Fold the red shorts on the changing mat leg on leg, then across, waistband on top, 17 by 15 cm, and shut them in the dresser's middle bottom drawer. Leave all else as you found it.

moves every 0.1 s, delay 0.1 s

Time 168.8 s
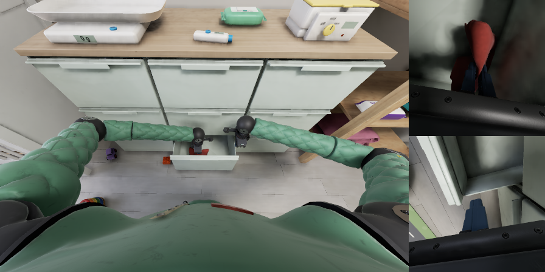C558 R546685349500600504502496600000e659618289 L487724357500600497498497400008e375619331 E500556

L501505500
L500506500
L500506501501501500500
L501506501
L501506501
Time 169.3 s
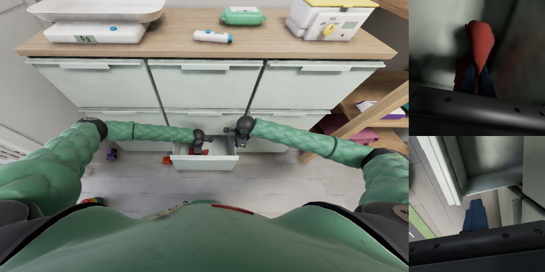C558 R546685349500600504502496600000e659618289 L488727358500600499498499400008e376620331 E500556

L500506501
L500505502501500501500
L501505502502500501500
L502504503503500500500
L502503504505500500500
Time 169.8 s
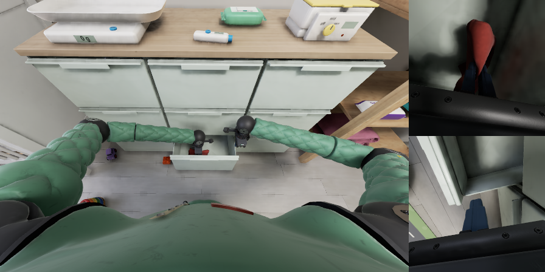C558 R546685349500600504502496600000e659618289 L488730359500600500498500400008e378621331 E500556

L503502505506500500500
L504502505506500500500
L504502506505500500500
L504501505505500500500
L503501505504501500500
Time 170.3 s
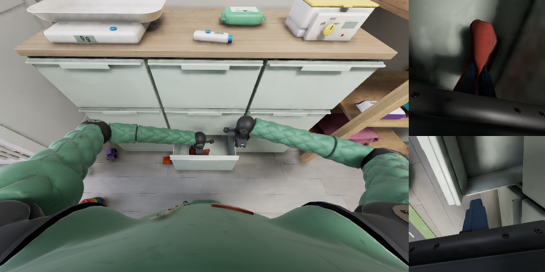C558 R546685349500600504502496600000e659618289 L490731362500599511498511401008e379623331 E500556

L504501505504501500500
L504501505505500500500
L504501505505500500500
L504501505504500500500
L504502505505500500500
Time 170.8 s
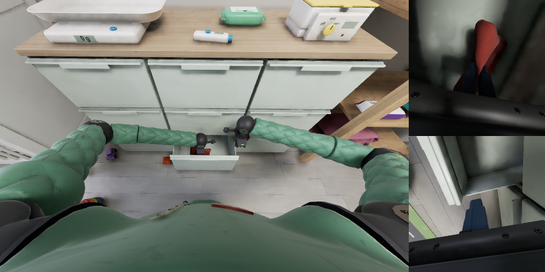C558 R546685349500600504502496600000e659618289 L492732365500598518498518402008e380624331 E500556

L503502505505500500500
L503502505505500500500
L503501505505500500500
L503502505505500500500e507503501
L504502505506500500500
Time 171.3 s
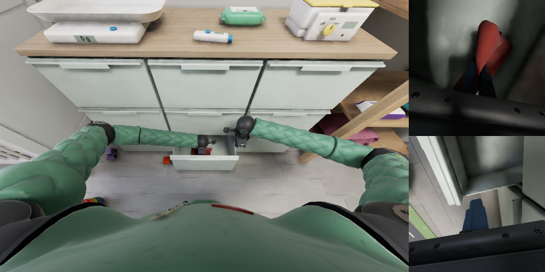C558 R546685349500600504502496600000e659618289 L494732368501596527498527404008e382626330 E500556

L504501505506500500500
L504502504505500500500
L504502505505500500500
L503502505506500500500
L502501505505500500500
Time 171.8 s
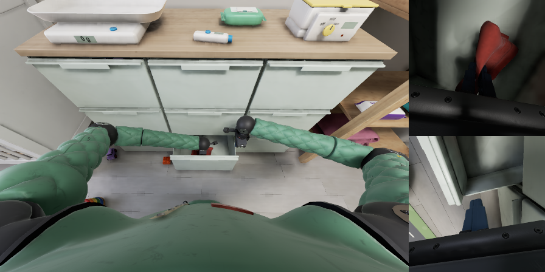C558 R546685349500600504502496600000e659618289 L496734371501593536498536407008e384627330 E500556

L503502505505500500500
L503502505504500500500
L502503505503500500500
L501503505
L501503504501500501500
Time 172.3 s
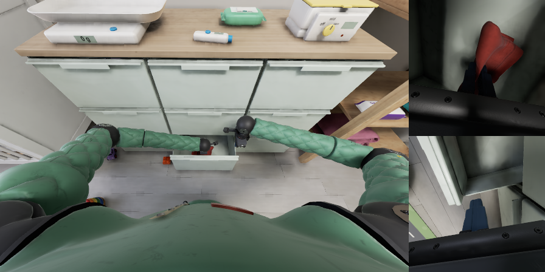C558 R546685349500600504502496600000e659618289 L497735374501590543499543410008e385629330 E500556

L501502505
L502503505501500500500
L502503504502500500500
L502503504
L502503505
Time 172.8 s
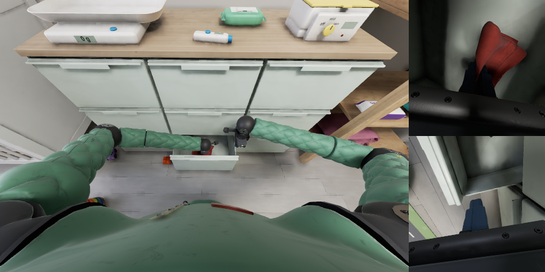C558 R546685349500600504502496600000e659618289 L498736376500590544498544410008e387630330 E500556

L502503504501500500500
L501503504
L501503504501500500500
L501503505
L501503505501500500500
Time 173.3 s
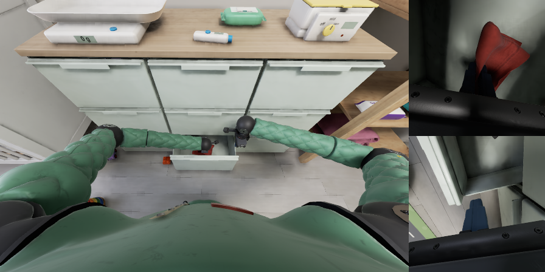C558 R546685349500600504502496600000e659618289 L499738379501589545498545411008e389631330 E500556

L502503504502500500500
L502503504
L501503504e507501502
L501503505501500500500
L502503505
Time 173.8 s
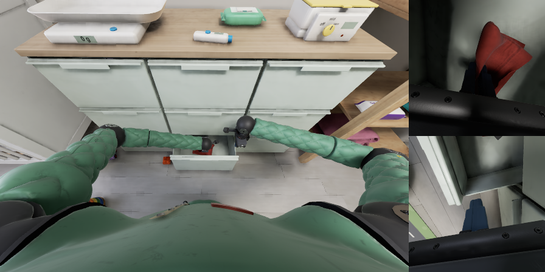C558 R546685349500600504502496600000e659618289 L499740381501588547499547412008e391631330 E500556

L502504504502501500500
L501503504
L500504504501500500500
L501503505
L501503504501500500500
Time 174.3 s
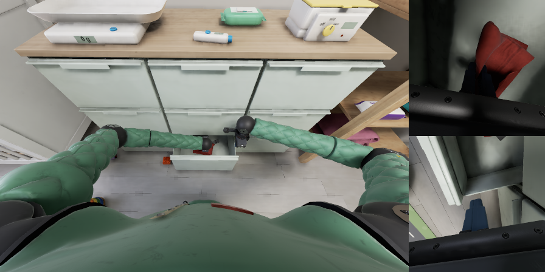C558 R546685349500600504502496600000e659618289 L500742384501587549498549413008e392632331 E500556

L501503504502500500500
L501504504
L501504505
L500503505501500501500
L501503504502500500500
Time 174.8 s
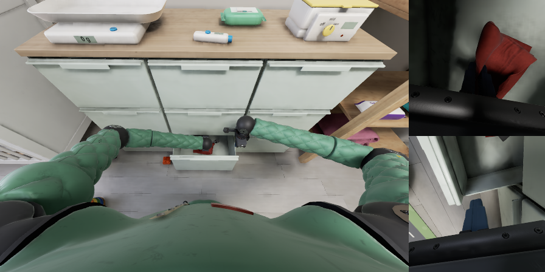C558 R546685349500600504502496600000e659618289 L500744387501587550498550413008e394633331 E500556

L501504504502500500500
L501504504
L501503504502500500500
L500504504
L500504504502500500500
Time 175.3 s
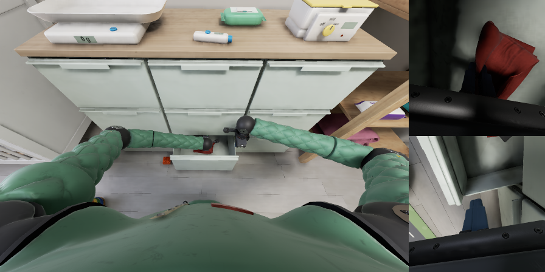C558 R546685349500600504502496600000e659618289 L501745389501585553498553415008e396634330 E500556

L500504504
L500504504
L500504504502500500500
L500504503
L499504502502500500500
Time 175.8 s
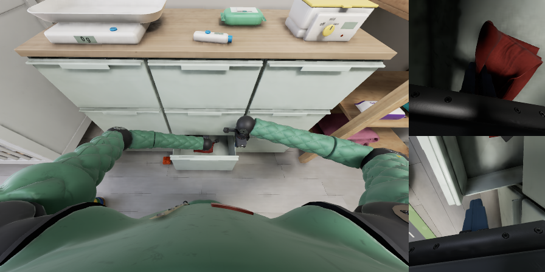C558 R546685349500600504502496600000e659618289 L501748391501584555499555416008e397635330 E500556

L499503503
L500502502
hold
hold
L499498502502500501508
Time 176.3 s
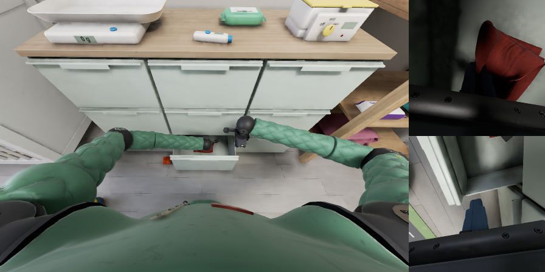C558 R546685349500600504502496600000e659618289 L501749392501583556499556417008e398636329 E500556

L499497504503500501519
L500497505503500500500
L500497505503500500514e505502501
L500497504504500500500e505501501
L500496504504500500511
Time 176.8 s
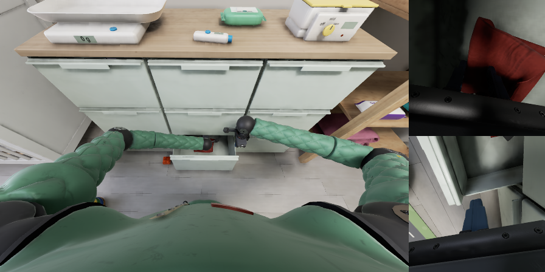C558 R546685349500600504502496600000e659618289 L500747395501580560498560420038e398635330 E500556

L500496504503500500500
L500497504503500500511
L500497504504500501500
L500497504503500501500
L500498503502500500500
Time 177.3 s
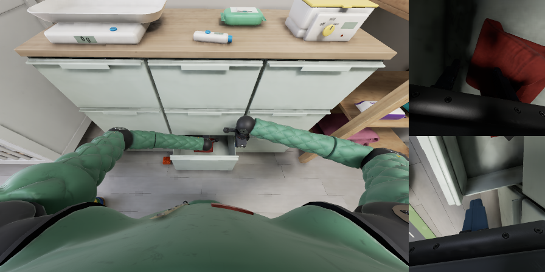C558 R546685349500600504502496600000e659618289 L501745397501576565498565424060e398636330 E500556

L500499501
hold
hold
hold
L500498495499500500497
L500495491498500500495
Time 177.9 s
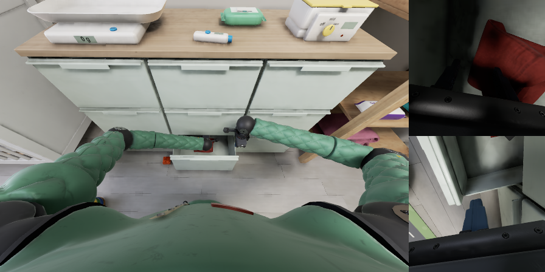C558 R546685349500600504502496600000e659618289 L501744397501576565498565424060e398636330 E500556

L500494490497500500500
L500494490497500500500
L500495489497500500500
L500495488497500500494
L500496487496500500500
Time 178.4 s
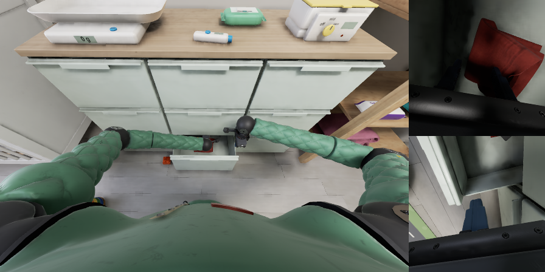C558 R546685349500600504502496600000e659618289 L500741392501579561499561421049e395634330 E500556

L500496487495500500496
L500497487495500500500e500498503
L500497486495500500496
L500497485494500501500
L500497486494500501497
